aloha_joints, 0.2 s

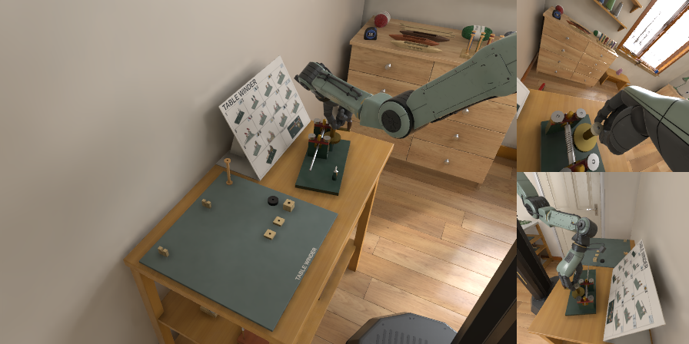R joints 35 33 56 -37 -94 96, 492 -447 142, -1 0 -100, -68 -73 1, 0, tips 11 50 145, 33 75 151, 8 57 145, -14 51 67. Torso joints 835. Base. Camera 332 761 976, 26 -70 -66, -94 -34 -2
[0.615, 0.584, 0.972, -0.652, -1.647, 1.681, 0.00, 0.011, 0.050, 0.145, 0.033, 0.075, 0.151, 0.008, 0.057, 0.145, -0.014, 0.051, 0.067, 0.835, 0.000, 0.000, 0.000]

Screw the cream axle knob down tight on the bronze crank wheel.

[0.617, 0.599, 0.953, -0.647, -1.631, 1.681, 0.02, 0.012, 0.045, 0.146, 0.031, 0.076, 0.151, 0.008, 0.060, 0.146, -0.014, 0.051, 0.067, 0.835, 0.000, 0.000, 0.000]
